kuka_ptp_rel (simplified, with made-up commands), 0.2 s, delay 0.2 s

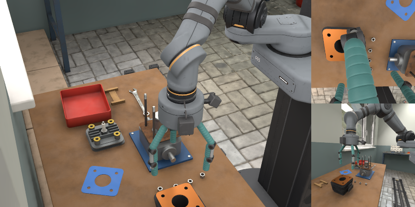R joints 22 -61 44 78 -18 67 -24, 550 227 148, 1 1 -100, 71 -71 0, 128. Torso joints 777. Base. Camera 863 844 852, -30 -74 -61, -92 38 0

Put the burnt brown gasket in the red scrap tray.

PTP_REL {A1 4.00, A2 -0.92, A3 -5.70, A4 4.55, A5 -0.45, A6 1.41, A7 -3.56}
